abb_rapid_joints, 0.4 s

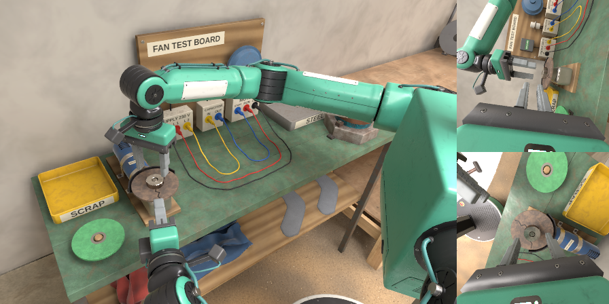R joints 88 6 -74 69 82 -104 153, 659 39 154, 0 0 -100, 100 -1 0, 54. L joints 13 26 -7 120 -99 46 -126, 583 144 148, 57 -82 0, 0 0 -100, 17. Torso joints 580. Camera 328 533 656, 23 -76 -61, -94 -33 6
T_ROB_R: MoveAbsJ [87.8,5.8,-74.3,69.3,82.0,-103.6,152.7], vmax, fine, tool0;
T_ROB_R: g_MoveTo 54.3;
T_ROB_L: MoveAbsJ [13.5,26.4,-7.2,120.1,-98.8,46.4,-126.3], vmax, fine, tool0;
T_ROB_L: g_MoveTo 17.2;
Set_torso [580.1];

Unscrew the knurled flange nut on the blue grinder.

T_ROB_R: MoveAbsJ [84.8,6.6,-75.1,71.0,80.1,-101.3,153.1], vmax, fine, tool0;
T_ROB_R: g_MoveTo 54.0;
T_ROB_L: MoveAbsJ [13.6,26.4,-7.3,120.0,-98.8,46.4,-126.3], vmax, fine, tool0;
